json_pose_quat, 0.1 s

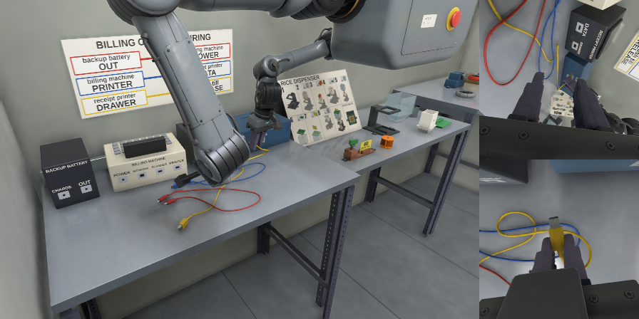R 367 152 88, 21 10 -97, 16 -98 -7, 16. L 177 405 160, 74 -43 -51, 53 -8 84, 40. Base. Camera -463 738 560, 75 -47 -46, -53 -85 -1
{"right": {"position": [0.367, 0.152, 0.088], "rotation": [0.043, -0.990, -0.077, -0.110], "gripper": 0.016}, "left": {"position": [0.177, 0.405, 0.160], "rotation": [0.452, 0.706, 0.507, 0.202], "gripper": 0.040}, "base": [0.000, 0.000, 0.000]}

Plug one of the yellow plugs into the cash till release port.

{"right": {"position": [0.383, 0.142, 0.083], "rotation": [0.017, -0.990, -0.024, -0.136], "gripper": 0.000}, "left": {"position": [0.177, 0.406, 0.160]}}
